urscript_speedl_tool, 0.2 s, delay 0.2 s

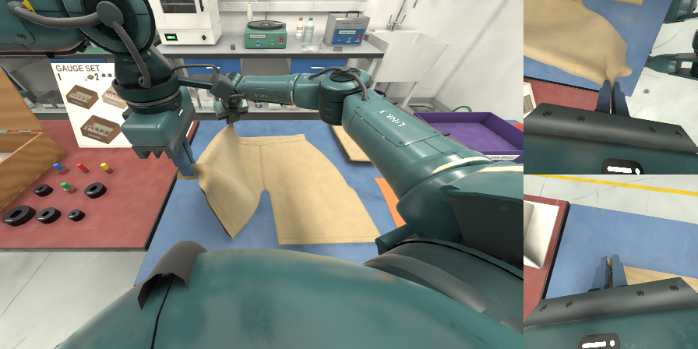R -128 381 621, -23 82 52, 91 -1 42, 8. L -133 228 218, 0 100 1, 0 1 -100, 5. Base. Head -22 49. Camera 472, 0 75 66, 100 0 0

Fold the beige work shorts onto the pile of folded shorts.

speedl(in_tool([0.000, 0.000, 0.000, 0.00, 0.00, 0.00]), a=5) # right
rq_move(242) # right
speedl(in_tool([0.000, 0.000, 0.000, 0.00, 0.00, 0.00]), a=5) # left
rq_move(255) # left
set_base([-0.016, -0.037, 0.00])
set_head([0.00, 0.00])
